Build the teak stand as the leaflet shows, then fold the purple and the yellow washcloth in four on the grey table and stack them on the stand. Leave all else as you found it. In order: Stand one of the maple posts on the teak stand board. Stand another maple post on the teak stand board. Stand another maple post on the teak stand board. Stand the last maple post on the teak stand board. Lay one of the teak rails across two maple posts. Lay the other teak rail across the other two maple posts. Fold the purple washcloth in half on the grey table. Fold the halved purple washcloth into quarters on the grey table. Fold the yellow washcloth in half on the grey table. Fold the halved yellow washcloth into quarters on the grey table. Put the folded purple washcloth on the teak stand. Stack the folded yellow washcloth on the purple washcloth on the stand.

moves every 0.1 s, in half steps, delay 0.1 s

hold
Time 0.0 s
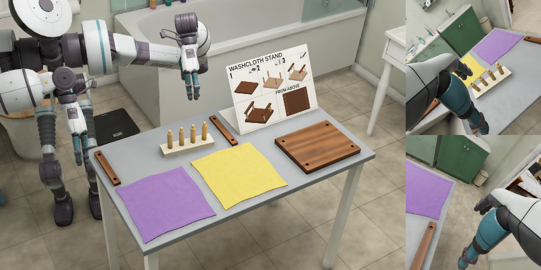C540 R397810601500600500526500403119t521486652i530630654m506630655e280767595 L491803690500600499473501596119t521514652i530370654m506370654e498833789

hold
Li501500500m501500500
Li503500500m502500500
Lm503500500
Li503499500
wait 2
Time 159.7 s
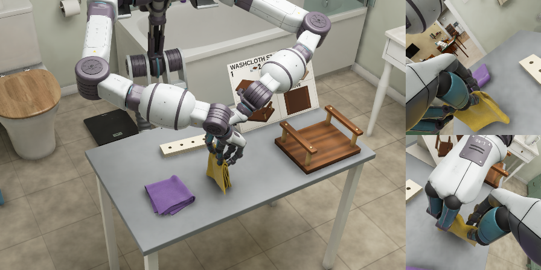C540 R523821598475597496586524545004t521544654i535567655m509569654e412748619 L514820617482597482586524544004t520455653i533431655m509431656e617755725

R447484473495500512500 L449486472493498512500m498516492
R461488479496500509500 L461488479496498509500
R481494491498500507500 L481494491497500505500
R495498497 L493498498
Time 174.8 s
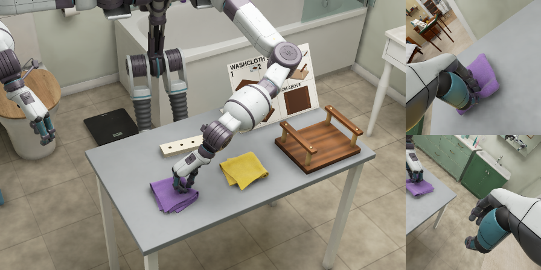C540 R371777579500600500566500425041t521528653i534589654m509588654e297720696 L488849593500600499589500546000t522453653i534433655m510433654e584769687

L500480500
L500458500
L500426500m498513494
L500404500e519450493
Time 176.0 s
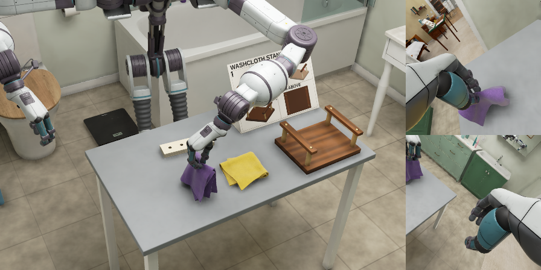C540 R371777579500600500566500425041t521528653i534589654m509588654e297720696 L504818595500600499585501552000t522453653i534433655m509434655e598753693

L612472516501470502500e559478573
L612474516498468501500e555478574
L612474516498466501500e551476575
L612478518498462501500e547478575
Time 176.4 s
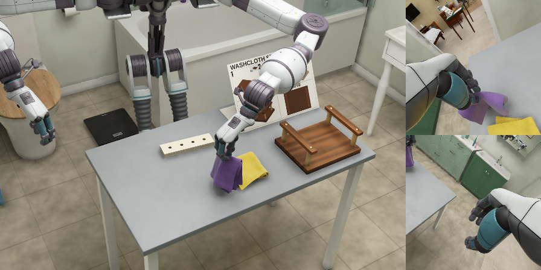C540 R371777579500600500566500425041t521528653i534589654m509588654e297720696 L527812598499600498572502569000t521453653i533433655m509434655e610748708

L612476516498460501500e542478574
L608478517498460501500e535482571
L607480515498462501500e533480568
L605480515498462501500
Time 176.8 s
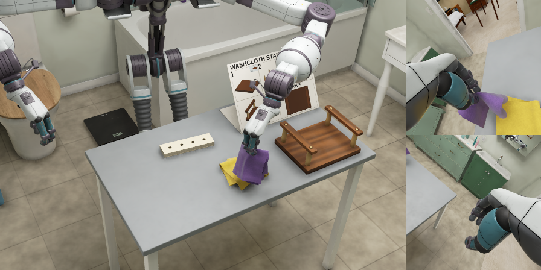C540 R371777579500600500566500425041t521528653i534589654m509588654e297720696 L551807601498600496549504587000t520453653i533434655m509434655e620744724

L605486515498460501500
L604484516498460501500
L604484516498460499500
L604486516496460499500t505474490
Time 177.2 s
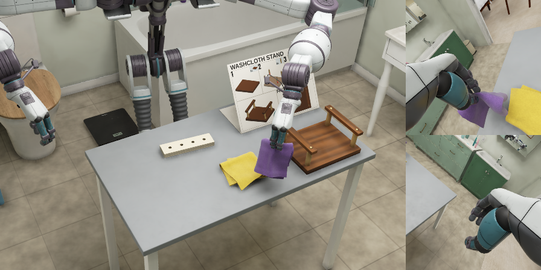C540 R371777579500600500566500425041t521528653i534589654m509588654e297720696 L573804604499600494523506597000t519453653i533434655m509433655e625741737

L606486517496460499500e513484548
L608488519498460499500
L611488520497460497500
L612496524498462499500
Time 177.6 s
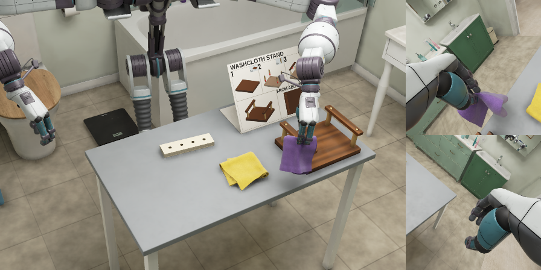C540 R371777579500600500566500425041t521528653i534589654m509588654e297720696 L595801608501600492494508599000t519453653i533434655m509433655e628738748

L612496526498464499500
L610502533497464497500e506490540
L606510540497468497500e505490544
L600518548498470499500e504492547
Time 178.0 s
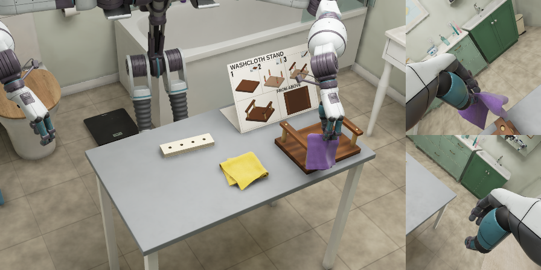C540 R371778579500600500566500425041t521528653i534589654m509588654e297720696 L619801613504599490468511594000t518452653i533435655m509433655e629737757

L591532561499474498500e504496553
L578544566499478498500e502496555
L567558565
L551556553499494498500
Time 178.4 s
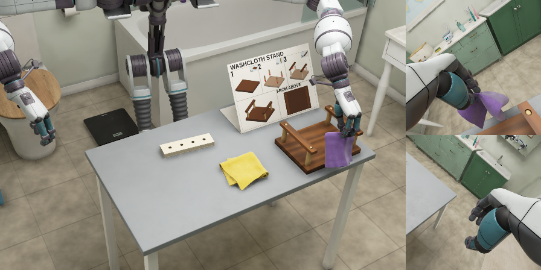C540 R371778579500600500566500425041t521528653i534589654m509588654e297720696 L637808626505599490452511587000t518452653i533435654m509433655e630736767

L532556533
L514540513
L502520501
hold
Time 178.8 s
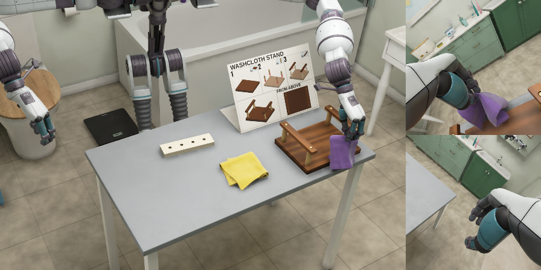C540 R371777579500600500566500425041t521528653i534589654m509588654e297720696 L643818632506599490452511587000t518452653i533435654m509433655e630737773

hold
hold
hold
hold
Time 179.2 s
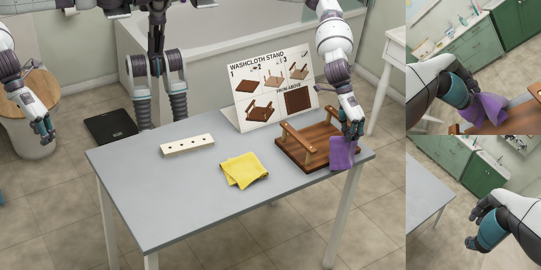C540 R371777579500600500566500425041t521528653i534589654m509588654e297720696 L643818632506599490451512587000t518452653i533435654m509433655e630737773

L502500499
hold
hold
L500498500
